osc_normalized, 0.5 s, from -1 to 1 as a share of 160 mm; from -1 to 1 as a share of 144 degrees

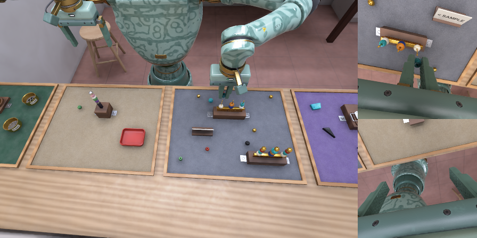R 373 -175 259, 0 0 -100, 0 -100 0, 110. L 488 274 137, -1 0 -100, -1 -100 0, 12. Base. Camera 881 167 657, -49 -7 -87, -6 100 -5

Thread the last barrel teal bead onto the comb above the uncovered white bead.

[0.000, 0.000, 0.000, 0.000, 0.000, 0.000, -1.00, -0.001, 0.002, -0.142, 0.000, 0.000, 0.000, 1.00, 0.000, 0.000, 0.000]
